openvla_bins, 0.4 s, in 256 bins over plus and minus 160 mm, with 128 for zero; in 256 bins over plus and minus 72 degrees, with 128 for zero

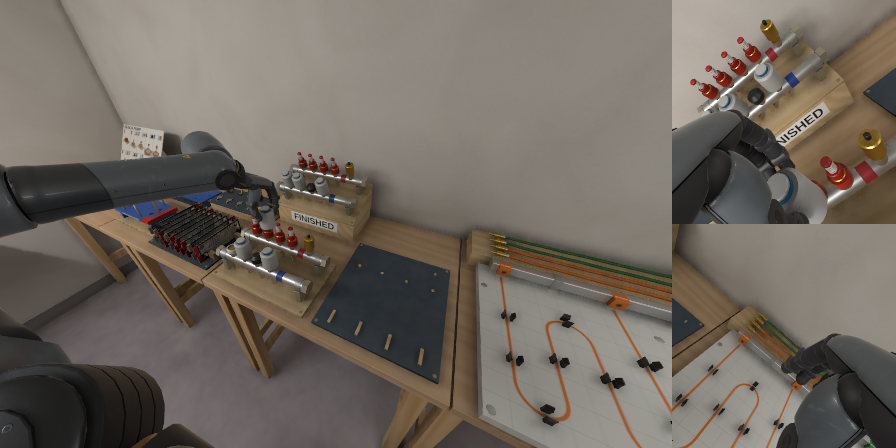R 470 80 182, 0 82 58, 38 -53 76, 96, tips 17 -13 122, 29 106 123, 6 107 125, -18 107 121. L -199 -33 632, 0 81 58, -44 53 -73, 36, tips 17 -20 123, 26 -72 125, 6 -72 125, -13 -42 57. Base. Head 22 36. Camera 575, 0 -81 -58

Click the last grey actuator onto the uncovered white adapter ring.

128 128 128 128 128 128 255 128 128 128 128 128 128 128 128 128 128 128 128 53 136 134 128 128 128 55 128 128 128 128 128 128 128 128 128 128 128 128 128 128 128 128 128
